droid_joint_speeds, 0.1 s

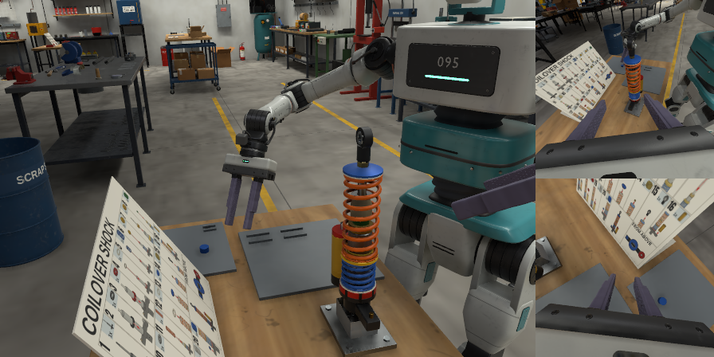R joints 27 63 -38 111 -120 61 12, 503 -299 869, 45 22 -87, 42 -91 -1, 42. L joints 56 73 -42 95 -49 81 -64, 450 256 1110, 8 -82 -57, -99 -10 0, 88. Torso joints 401. Base. Camera 984 512 1357, -54 -76 -37, -81 59 -4

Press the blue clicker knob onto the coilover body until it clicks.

[-0.48, 0.23, 0.21, -0.29, -0.37, -0.54, 0.73, 0.67, 0.00, 0.01, 0.00, 0.01, 0.00, -0.01, 0.00, 0.32, 0.000, 0.000, 0.000, 0.00]
